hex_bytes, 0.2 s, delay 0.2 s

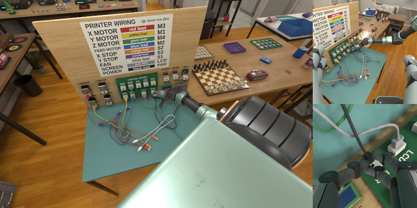R 2 724 638, -46 72 52, -83 -56 5, 0, tips 0 -2 141, 12 18 149, -12 3 142. L -351 192 113, 70 29 65, 68 0 -73, 126, tips 0 75 145, 12 -74 147, -12 -74 147. Base. Camera 809, 0 78 62, 100 0 0

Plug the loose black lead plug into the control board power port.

7C380B8317F7824800FFF800800800800800800800800800800800800800800800000800800800800800800800800800800800800
